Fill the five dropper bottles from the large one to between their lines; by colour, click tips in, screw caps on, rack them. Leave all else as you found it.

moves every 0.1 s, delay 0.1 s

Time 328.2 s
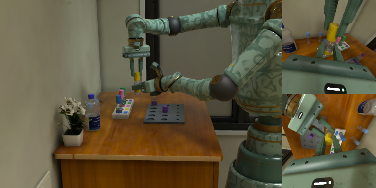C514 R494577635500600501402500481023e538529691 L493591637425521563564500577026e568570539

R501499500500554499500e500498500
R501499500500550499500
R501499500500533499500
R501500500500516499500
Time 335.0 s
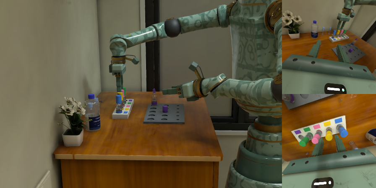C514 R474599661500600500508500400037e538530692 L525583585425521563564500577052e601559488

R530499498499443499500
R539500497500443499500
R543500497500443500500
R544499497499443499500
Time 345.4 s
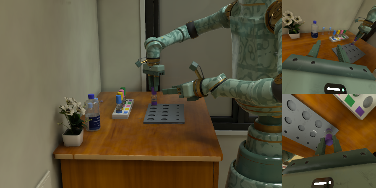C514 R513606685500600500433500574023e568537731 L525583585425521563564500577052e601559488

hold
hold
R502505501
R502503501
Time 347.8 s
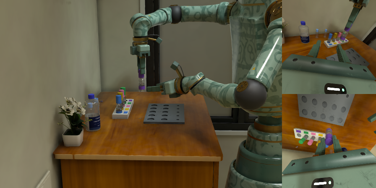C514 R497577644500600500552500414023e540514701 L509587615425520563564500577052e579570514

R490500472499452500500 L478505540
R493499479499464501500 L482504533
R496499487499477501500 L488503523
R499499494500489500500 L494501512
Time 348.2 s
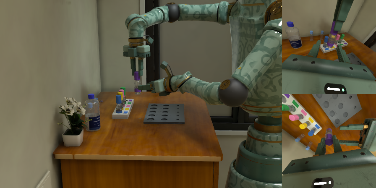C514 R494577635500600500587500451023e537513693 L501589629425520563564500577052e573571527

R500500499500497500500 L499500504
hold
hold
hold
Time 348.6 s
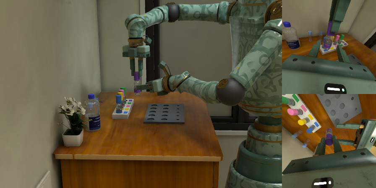C514 R494577634500600500590500457023e537513692 L500589631425521563564500577052e571571530

hold
hold
hold
hold
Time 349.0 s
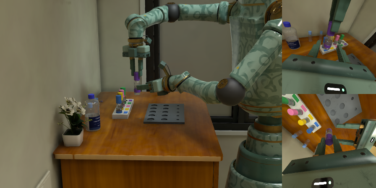C514 R494577634500600500590500457023e537513692 L500589631425521563564500577052e571571530

hold
hold
L497500502
L493501506
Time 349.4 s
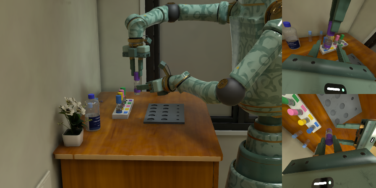C514 R494577634500600500590500456023e537513692 L500589631425521563564500577052e571571530

L488503510
L485504512
L487503511
L491502507
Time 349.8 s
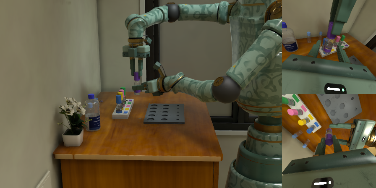C514 R494577635500600500590500456023e537513692 L494591636425521563564500577052e569571537

L495501503
hold
hold
L501499500500499500469
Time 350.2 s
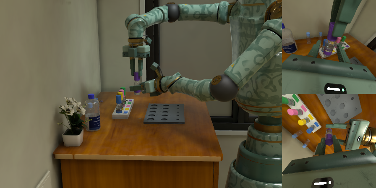C514 R494577634500600500590500456023e537513692 L493591637425521563564500577052e568570539

hold
L501499501500500500500
hold
R500499499500503500500
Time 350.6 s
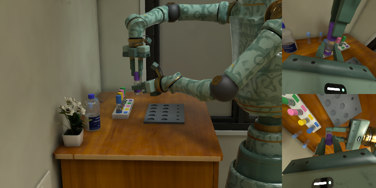C514 R494577635500600500590500456023e537513692 L493591637425521562564500577027e568570539

R500499499500522500500 L501499500500500500492
R501499499500543500500
R501499500500553500500
R500499500501554500500
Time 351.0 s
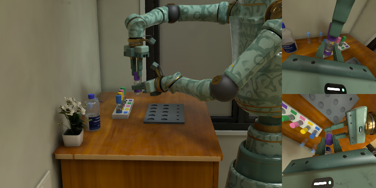C514 R494577634500600500556500417023e537514692 L493591637425521562564500577027e568570539

R500499500501554500500
R500500500500554501500
R500499500500554500500 L501500500
R500499500501554500500
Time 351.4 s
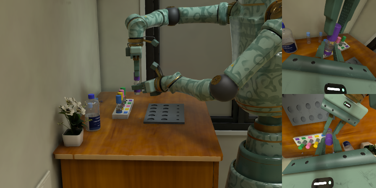C514 R494577634500600500488500401023e537517692 L493591637425521562564500577027e568570539

R500499500501554500500
R501499500500554500500
R501499500500554500500
R501499500500554499500e501513499
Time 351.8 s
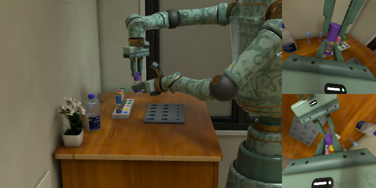C514 R494577634499600500420500440023e537521692 L493591637425521562564500577027e568570539

R500499500500554499500
R501499500500555500500
R501498500500555500500
R501498500500551499500
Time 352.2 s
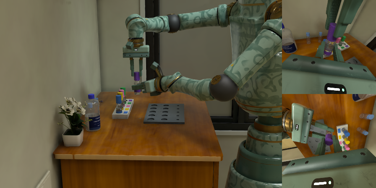C514 R494577634499600500403499526023e537527692 L493591637425521563564500576027e568570539

R501499500500532499500
R501499500500514500500
hold
hold
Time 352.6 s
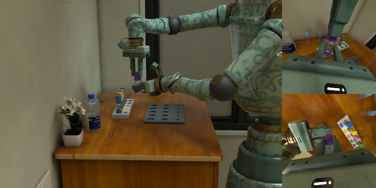C514 R494577634500600500414500551023e538528692 L493591637426520564566500575026e568570538

L499500499500497499526
hold
hold
hold
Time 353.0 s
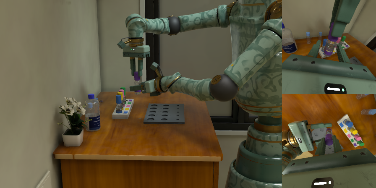C514 R494577634500600500415500553023e538528692 L493591637425521563564500577052e568570539

R500498501500499500500 L501499500
R498493508500496500500 L506498496
R495488519500491500500 L512496490
R490489535500484500500 L519494482
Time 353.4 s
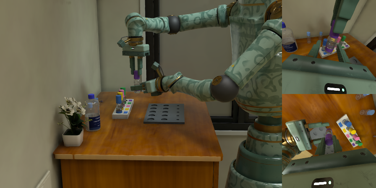C514 R493574638500600500412500547023e538526694 L495591635425521562564500577052e569571536

R486494549500478500500 L525493473500500501500
R484498557500475500500 L527493465
R483499561500474500500 L527493459
R483499562501473500500 L526493455
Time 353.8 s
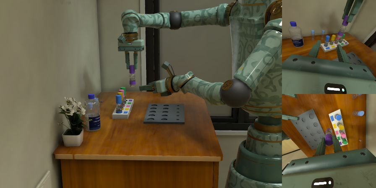C514 R486573662500600499401501513023e543522707 L506588620424521562564500577052e576571519

R483499561501472500500 L526493454
R483503561500472500500 L526493454
R483508560500473501500 L525493454
R486522552500473501500 L525494455
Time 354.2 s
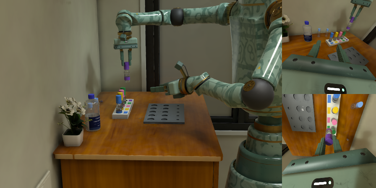C514 R479574688501600499404500472023e547519713 L517585600425521562564500577052e588566500

R489536541501472500500 L524494457
R494546524501473501500 L519495466
R498549510500476501500 L512496477
R500539502500481500500 L506498489
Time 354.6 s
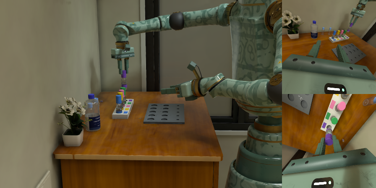C514 R476592701500600500422500438023e546527711 L525583585425521562564500577052e600559488

R500525499500488500500
R500511499500494501500 L501500500
hold
hold
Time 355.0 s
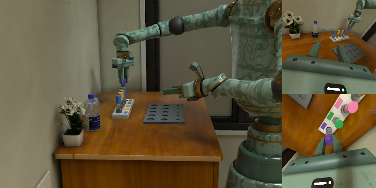C514 R476599701500600500429500429023e546530710 L525583584425521562564500577052e601558487

hold
hold
hold
hold
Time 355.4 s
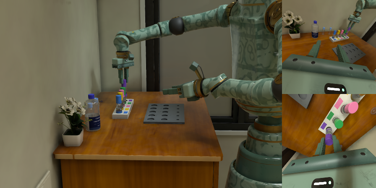C514 R476599701500600500429500429023e546530710 L525583584424521562564500577052e601558488

R501502500
R501504499
R500506499
R500506500
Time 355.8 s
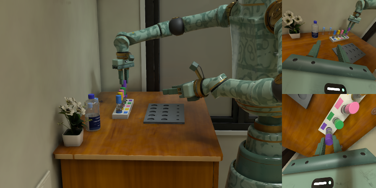C514 R476601700500600500429500429023e546531709 L525583584425521562564500577052e601558488

R501505500
R501504500
hold
R500501500
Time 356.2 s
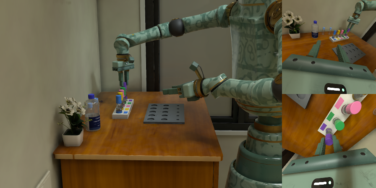C514 R476603700500600500429500429023e546532709 L525583584425521562564500577052e601558488

hold
hold
R501501500
R501503500
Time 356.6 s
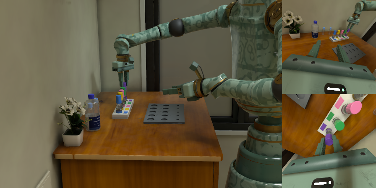C514 R476603700500600500429500429023e546532708 L525583584425521562564500577052e601558488

R501505500
R500506500
R500506500
R500505500
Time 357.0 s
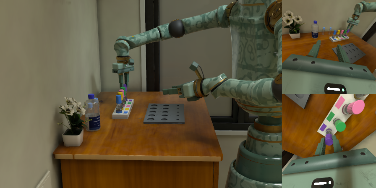C514 R476606700500600500429500429023e546534707 L525583584425521562564500577052e601558488

hold
R501501500500500500514
hold
hold
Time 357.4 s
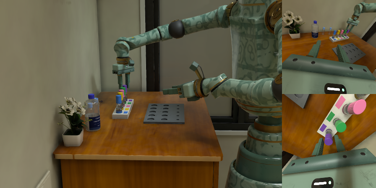C514 R476607700500600500429500429037e546534707 L525583584424521562564500577052e601558488

hold
hold
hold
hold
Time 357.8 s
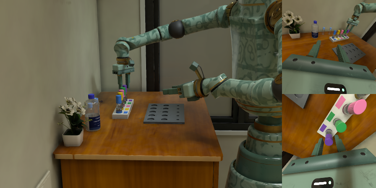C514 R476607700500600500429500429037e546534707 L525583584424521562564500577052e601558488

R500494500
R501489500
R502481500
R504474500
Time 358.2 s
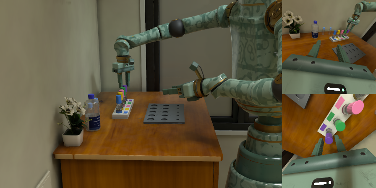C514 R476603700500600500429500429037e546532709 L525583584425521562564500577052e601559488

R512470502
R520471502
R526473503
R528475503
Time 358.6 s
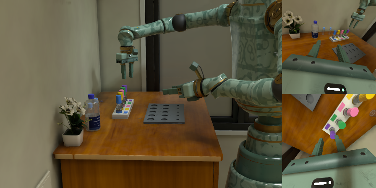C514 R482592701499600500429500429037e550526717 L525583584425521562564500577052e601558488

R523481502
R516487501
R508494501
hold
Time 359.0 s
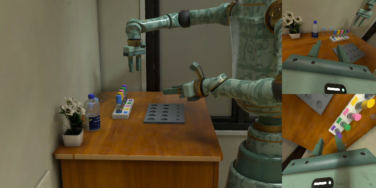C514 R491584702499600500429500429037e558522726 L525583584425521562564500577052e601558488

hold
hold
hold
hold
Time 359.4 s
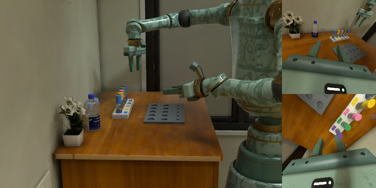C514 R491584702500600500429500429037e558522726 L525583584425521562564500577052e601558488

hold
hold
hold
hold
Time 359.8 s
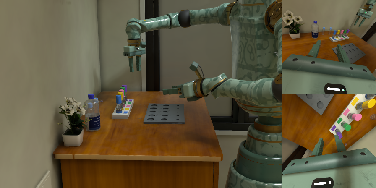C514 R491584702500600500429500429037e558522726 L525583584424521562564500577052e601558488

hold
hold
hold
hold
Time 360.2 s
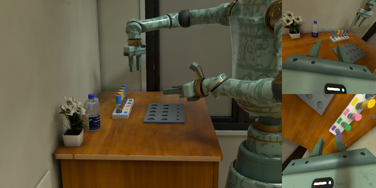C514 R491584702500600500429500429037e558522726 L525583584424521562564500577052e601558488

hold
hold
hold
hold
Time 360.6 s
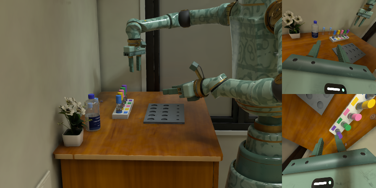C514 R491584702500600500429500429037e558522726 L525583584424521562564500577052e601558488

done
